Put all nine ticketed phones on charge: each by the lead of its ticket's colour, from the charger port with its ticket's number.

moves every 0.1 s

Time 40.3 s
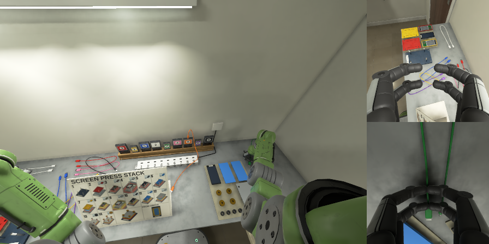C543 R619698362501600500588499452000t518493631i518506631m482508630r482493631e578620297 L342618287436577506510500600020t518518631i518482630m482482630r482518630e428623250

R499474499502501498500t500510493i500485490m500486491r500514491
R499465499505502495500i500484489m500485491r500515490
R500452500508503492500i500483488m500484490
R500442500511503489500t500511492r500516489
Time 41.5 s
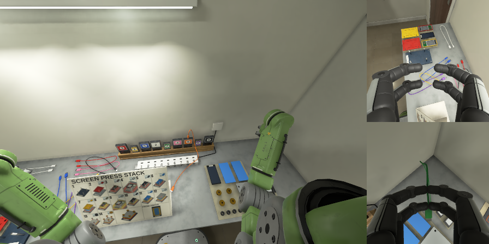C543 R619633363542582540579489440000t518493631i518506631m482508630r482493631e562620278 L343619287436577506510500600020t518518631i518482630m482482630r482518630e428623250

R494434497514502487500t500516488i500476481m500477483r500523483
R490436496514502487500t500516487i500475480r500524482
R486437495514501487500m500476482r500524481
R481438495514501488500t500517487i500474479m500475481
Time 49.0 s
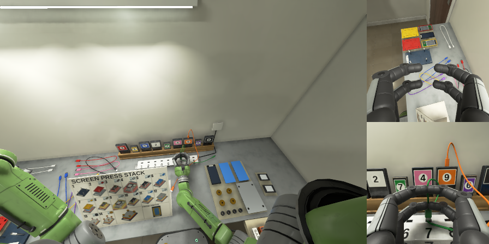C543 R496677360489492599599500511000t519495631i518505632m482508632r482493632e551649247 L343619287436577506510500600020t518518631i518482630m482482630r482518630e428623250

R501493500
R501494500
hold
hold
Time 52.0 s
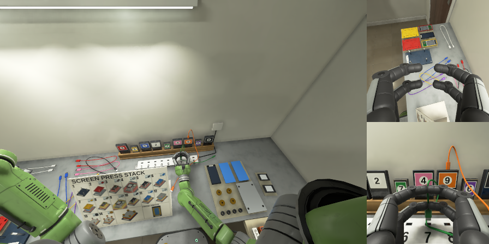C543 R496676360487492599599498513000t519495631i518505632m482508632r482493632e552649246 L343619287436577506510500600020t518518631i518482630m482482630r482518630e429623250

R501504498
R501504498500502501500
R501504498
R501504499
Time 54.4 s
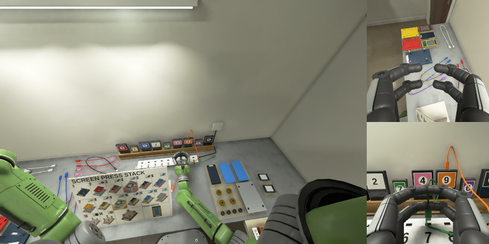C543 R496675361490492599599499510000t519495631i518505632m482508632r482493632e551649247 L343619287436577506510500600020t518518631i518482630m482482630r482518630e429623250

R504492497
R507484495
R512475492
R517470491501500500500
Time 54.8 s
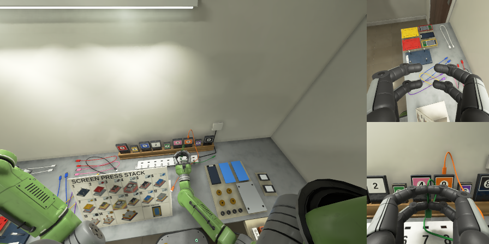C543 R499670359489493599599499510000t519495631i518505632m482508632r482493632e554648243 L343619287436577506510500600020t518518631i518482630m482482630r482518630e429623250

R526469491
R534474493
R542483496
R545493499
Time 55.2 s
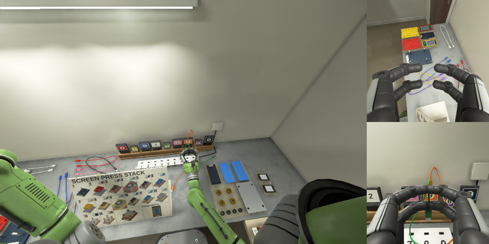C543 R511659357489492599599499511000t519495631i518505632m482508632r482493632e560645233 L343619287436577506510500600020t518518631i518482630m482482630r482518630e428623250

R544504502501500501500
R538513506
R518525511500500500500
R496532514
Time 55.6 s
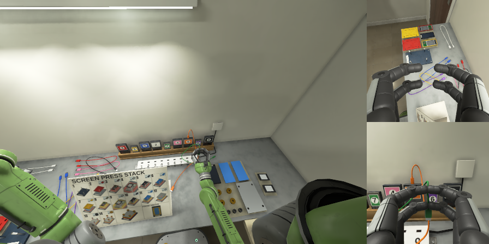C543 R525664359489492599599499511000t519495631i518505632m482508632r482493632e556646228 L343619287436577506510500600020t518518631i518482630m482482630r482518630e428623251

R475527510500500501500
R463518504
R456509499
R456504496
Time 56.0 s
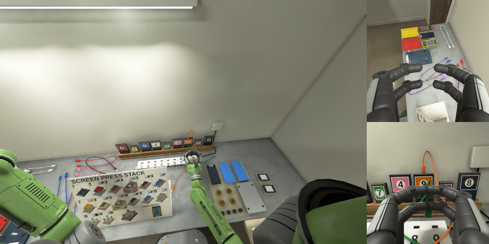C543 R512673362489491599599500511000t519495631i518505632m482508632r482493632e555648239 L343619287436577506510500600020t518518631i518482630m482482630r482518630e428623250

R461502494499499500500
R468501495
R478503497
R486504498
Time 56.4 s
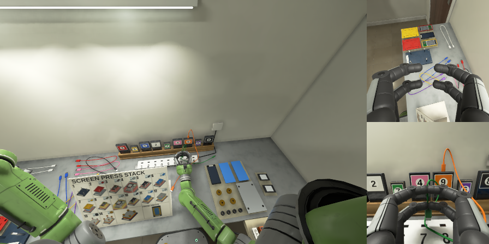C543 R498674360489492599599500511000t519495631i518505632m482508632r482493632e553649245 L343619287436577506510500600020t518518631i518482630m482482630r482518630e429623250

R494504498
hold
R501499499
hold
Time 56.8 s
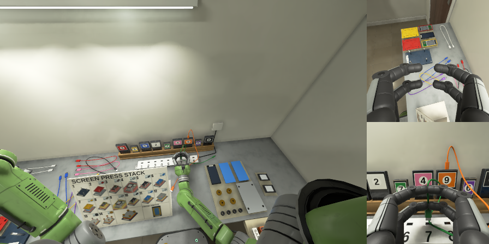C543 R496675360488492599599500512000t519495631i518505632m482508632r482493632e552649246 L343619287436577506510500600020t518518631i518482630m482482630r482518630e429623250

hold
hold
R496500499500497499500
R491501498501495499500
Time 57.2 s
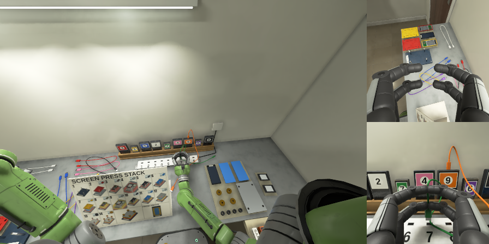C543 R495675360486492599599499514000t519495631i518505632m482508632r482493632e552649246 L343619287436577506510500600020t518518631i518482630m482482630r482518630e429623250

R489501497501494499500
R490501497500495499500
R494502498500496499500
R498503499
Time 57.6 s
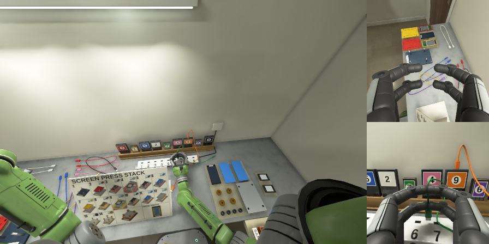C543 R491676359479492598598498520000t519495631i518505632m482508632r482493632e552649247 L343619287436577506510500600020t518518631i518482630m482482630r482518630e429623250

R501504500
R502504499
R503502499500501500500
R505500500500502500500
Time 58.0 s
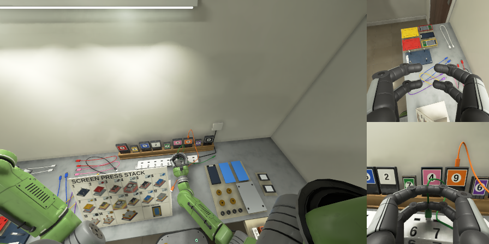C543 R491678359480492598598498520000t519495631i518505632m482508632r482493632e551649247 L343619287436577506510500600020t518518631i518482630m482482630r482518630e429623250

R506499500500503500500
R507499500500503500500
R507499500500503500500
R507499500
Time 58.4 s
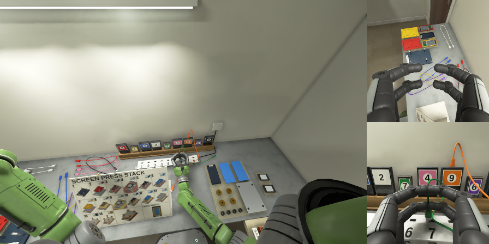C543 R494678360484492598599497516000t519495631i518505632m482508632r482493632e551649247 L343619287436577506510500600020t518518631i518482630m482482630r482518630e429623250

R506500500500502500500
R506500500500502500500
R504499499501502500500
hold
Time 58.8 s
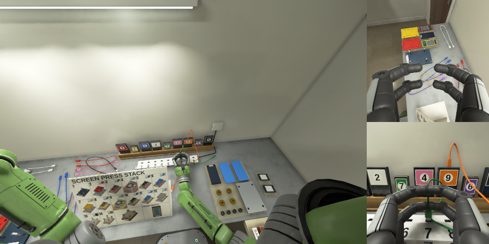C543 R496678360486492599599497514000t519495631i518505632m482508632r482493632e551649247 L343619287436577506510500600020t518518631i518482630m482482630r482518630e429623250

R501501499
R501502499
R501503499
R501502499
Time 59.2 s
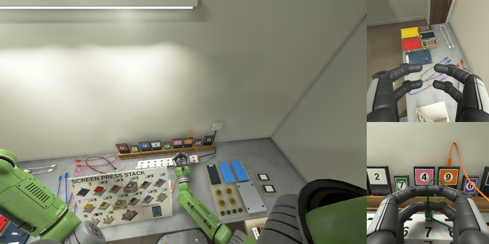C543 R496679360486491599599497513000t519495631i518505632m482508632r482493632e551649247 L343619287436577506510500600020t518518631i518482630m482482630r482518630e429623250

R501502499
hold
hold
hold
R502502498
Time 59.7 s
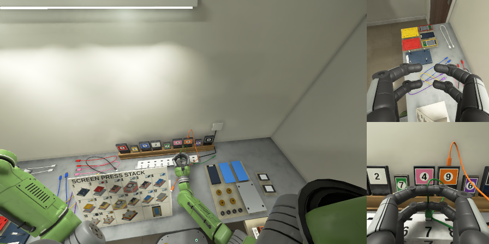C543 R496679360486491599599497513000t519495631i518505632m482508632r482493632e551649248 L343619287436577506510500600020t518518631i518482630m482482630r482518630e429623250

R502503498
R502504498
R502506498499500500500
R503509497
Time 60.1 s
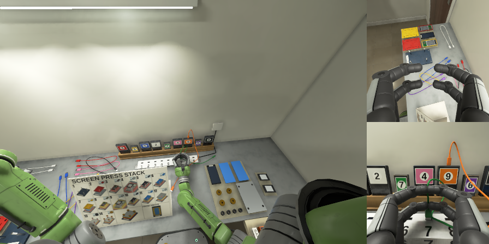C543 R496679360486491599599497513000t519495631i518505632m482508632r482493632e551650248 L343619287436577506510500600020t518518631i518482630m482482630r482518630e429623250

R503511497
R504513497
R504513497r500535463
hold
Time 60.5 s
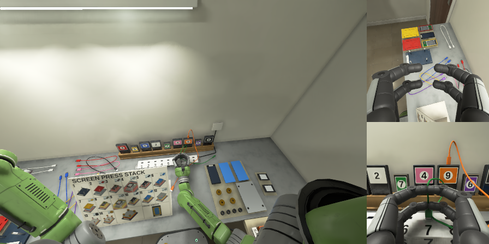C543 R496680361487490599599498513000t519495631i518505632m482508632r482493632e550650249 L343619287436577506510500600020t518518631i518482630m482482630r482518630e429623251

hold
hold
hold
R503507498
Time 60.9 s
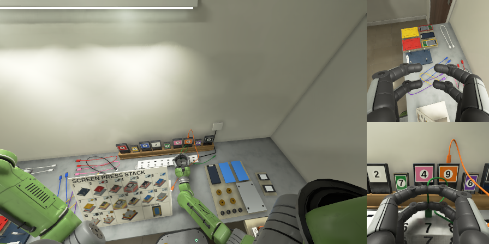C543 R496681360487490599599498513000t519495631i518505632m482508632r482493632e550650249 L343619287436577506510500600020t518518631i518482630m482482630r482518630e429623251

R502503498
R501500498
R501497498
R501496498
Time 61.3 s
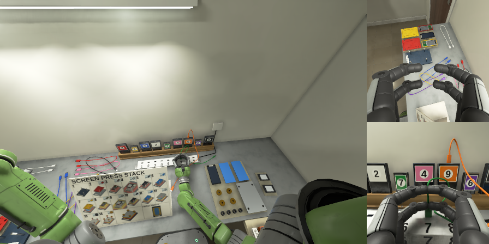C543 R496681360486492599599497513000t519495631i518505632m482508632r482493632e551650247 L343619287436577506510500600020t518518631i518482630m482482630r482518630e429623250

R501495498
hold
hold
R501496499
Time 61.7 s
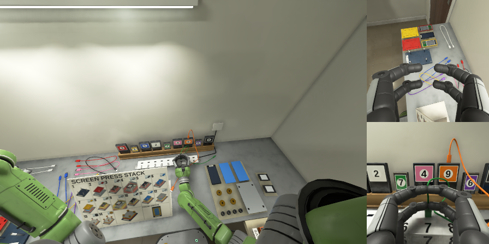C544 R496680359486492599599497513000t519495631i518505632m482508632r482493632e551649247 L343619287436577506510500600020t518518631i518482630m482482630r482518630e429623249

R501497499
Rt500517484i500473474m500473475r500528474
Rt500502494i500493491m500491491r500509491
Rt500490500i500510498m500507498r500492498
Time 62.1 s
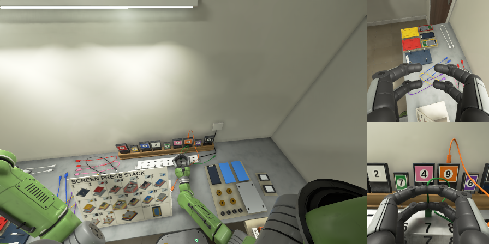C543 R496681359486492599599497513000t519494630i518505631m482508631r482493632e551650247 L343619287436577506510500600020t518518631i518482630m482482630r482518630e429623250

Rt500488501i500513500m500510499r500490499
Rt500488502i500514501m500511500r500488500
Rt500495500i500507501m500506501r500494501
Rt500500499i500502501
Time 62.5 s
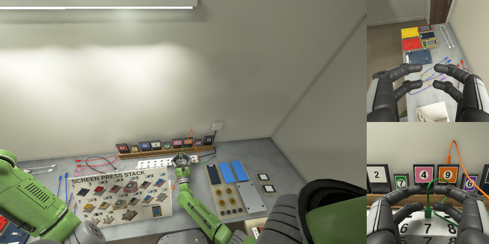C543 R496680360486492599599497513020t519482631i518518630m482517630r482482630e551649248 L343619287436577506510500600020t518518631i518482630m482482630r482518630e429623250

R501500498t500499500i500501501m500501501r500499501
R502498489t500494500i500506500m500507500r500493500
R505495478t500488501i500512500m500512500r500488500
R518491471501504500500t500487501i500514501m500514501r500486501
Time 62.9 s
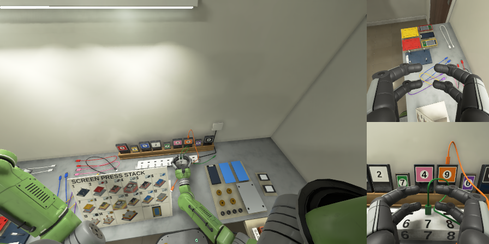C543 R497679355486492599599497513031t519476631i518523631m482523630r482477631e554649244 L343619287436577506510500600020t518518631i518482630m482482630r482518630e429623250

R532487472501509501500t500491501
R547485480501516501500t500496501i500505501r500495501
R557482489501520501500
R563481496501523501500
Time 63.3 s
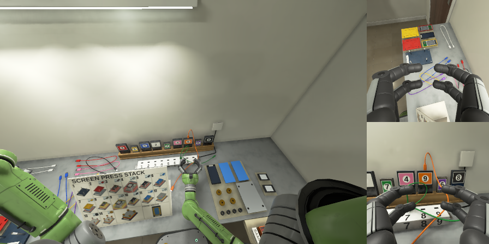C543 R514673348505492600600498495049t519467632i518533632m482533631r482467632e562647237 L343619287436577506510500600020t518518631i518482630m482482630r482518630e428623251

R564480499500525502500
R563479500499526502500
R563478500498526502500
R564478499497526502500
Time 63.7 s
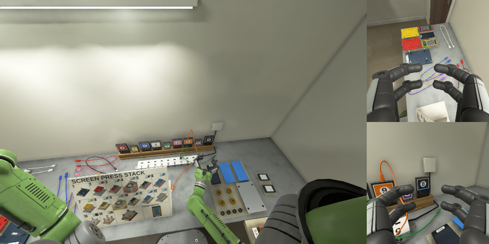C543 R541665347538494592592500462049t519467632i518533632m482533632r482467632e563645232 L343619287436577506510500600020t518518631i518482630m482482630r482518630e428623250

R564477499497527503500
R564475499495528503500
R563474501494529504500
R562473503492530505500
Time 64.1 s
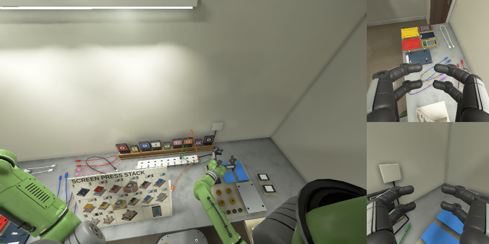C543 R567656347569502572572499431049t519467632i518533632m482533632r482467632e557645233 L343619287436577506510500600020t518518631i518482630m482482630r482518630e428623250

R562473506491530506500
R563472508489529507500e479503548
R563471509488528508500e484500559
R563470510487526510500e492495566
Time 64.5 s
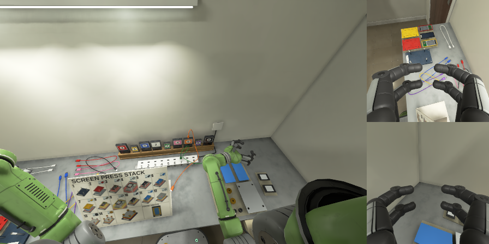C543 R590646348589516543544493410049t519467632i518533632m482533632r482467632e548645250 L343618287436577506510500600020t518518631i518482630m482482630r482518630e428623250

R563469510487523511500
R564470508487520512500
R565469506488517512500
R565469503488514513500
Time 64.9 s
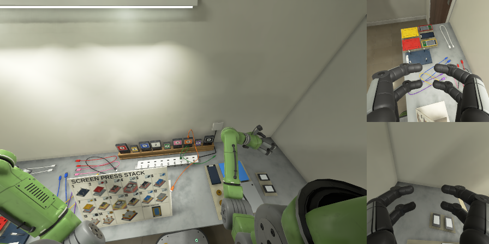C543 R618634352593537506515478404049t519467632i518533632m482533632r482467632e551639276 L343619287436577506510500600020t518518631i518482630m482482630r482518630e428623250

R566469501489512513500
R566470498489509513500
R566470495489507514500
R565470492490504514500
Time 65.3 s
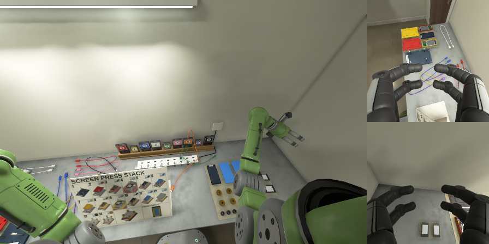C543 R643623351584553486507464407049t519467632i518533632m482533632r482467632e566624295 L343618287436577506510500600020t518518631i518482630m482482630r482518630e428623250

R563470490490502514500
R555473489492501512500
R546477489494500510500
R534482491495499508500
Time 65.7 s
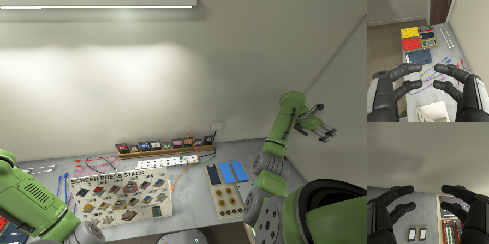C543 R663615348574563478512456411049t519467632i518533632m482533632r482467632e582607303 L342618287436577506510500600020t518518631i518482630m482482630r482518630e428623250

R523486493497499505500
R512492496499499503500
hold
R500498498500500500500
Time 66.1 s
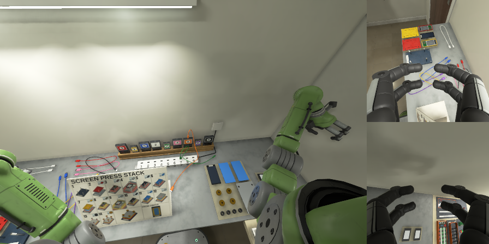C543 R672611347570568476516453413049t519467632i518533632m482533632r482467632e587601305 L342618287436577506510500600020t518518631i518482630m482482630r482518630e428623250

hold
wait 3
R499499498
R498499498
hold
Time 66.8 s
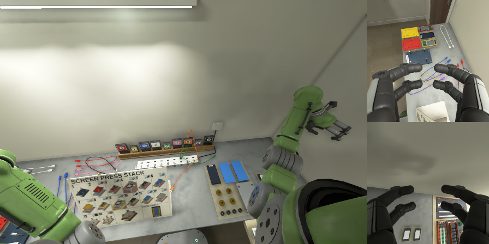C543 R671610346570568476516453413049t519467632i518533632m482533632r482467632e587602305 L342618287436577506510500600020t518518631i518482630m482482630r482518630e428623250

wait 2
Rt500498502i500502502m500502502r500498502
Rt500490509i500511509m500511509r500489509
Rt500477514i500525515m500525515r500475515
Rt500469512i500532512m500532513r500468512
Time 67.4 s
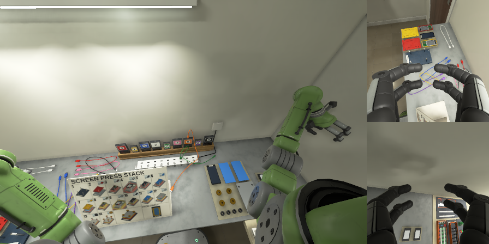C543 R671611346570568476516453413073t519456642i518545642m482545641r482455642e587602305 L342618287436577506510500600020t518518631i518482630m482482630r482518630e428623250

Rt500471505i500528505m500527505r500472505
Rt500482500i500517500m500516500r500483500
hold
Ri500502500m500503500r500498500
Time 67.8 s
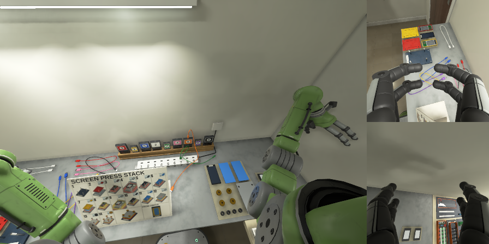C543 R671610346570568476516453413126t519427647i518574646m482573646r482426646e587602305 L342618287436577506510500600020t518518631i518482630m482482630r482518630e428623250

hold
hold
B501503500
B501507500
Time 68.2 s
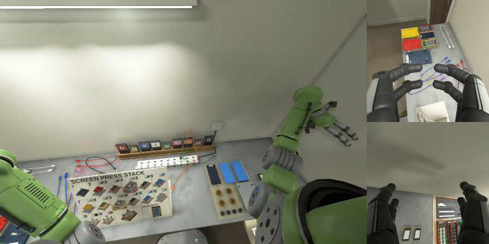C543 R671611346570568476516453413126t519426646i518574647m482574647r482426647e587602305 L342618287436577506510500600020t518518631i518482630m482482630r482518630e428623250

B501512500
B500517500
B501522500
B501527500
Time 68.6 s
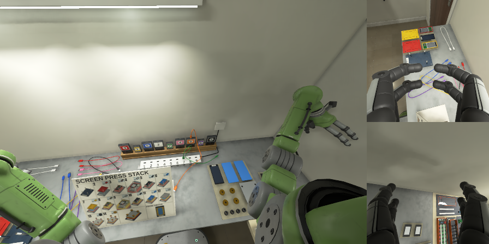C544 R671611346570568476516453413126t519426646i518574647m482574647r482426647e585602304 L342618287436576506510500600020t518518631i518482630m482482630r482518630e425623249

B501531500
B501535499
B502539499
B502543500
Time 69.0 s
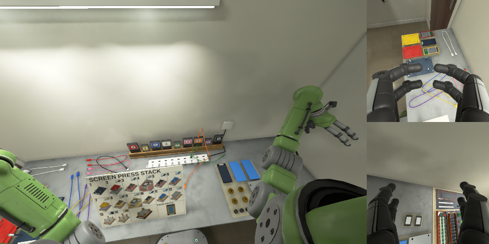C543 R671611346570568476516453413126t519426646i518574647m482574647r482426647e587602305 L342618287436576506510500600020t518518631i518482630m482482630r482518630e427623250

B502547500
B502551500
B502555499
B502558500
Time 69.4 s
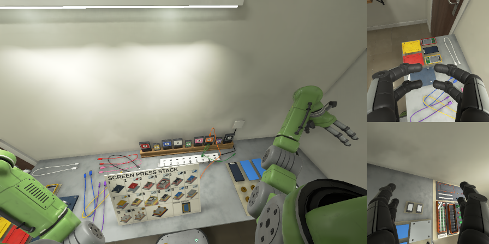C543 R671611346570568476516453413126t519426646i518574647m482574647r482426647e586602304 L342618287436576506510500600020t518518631i518482630m482482630r482518630e427623250

B503561500
B503563500
B503566499
B503568499
